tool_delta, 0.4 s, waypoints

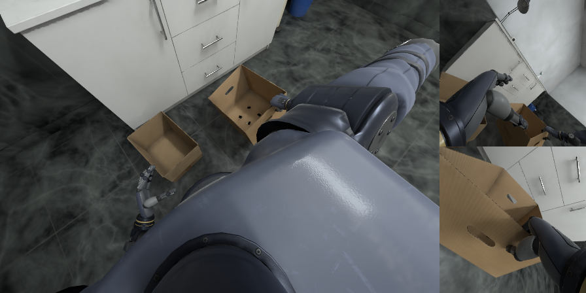R 319 715 512, 23 93 29, -73 -3 68, 0, tips 15 36 124, 21 49 125, 5 49 123, -13 47 121, -27 49 109. L -212 545 80, 70 -7 71, 70 24 -67, 96, tips 15 12 123, 21 -106 124, 4 -106 125, -13 -107 122, -28 -104 102. Camera 1096, 0 93 36, 100 0 0

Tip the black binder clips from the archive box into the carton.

R474553471494487468500t505540478i497478488m500495497r502495497l501499499 L500500500
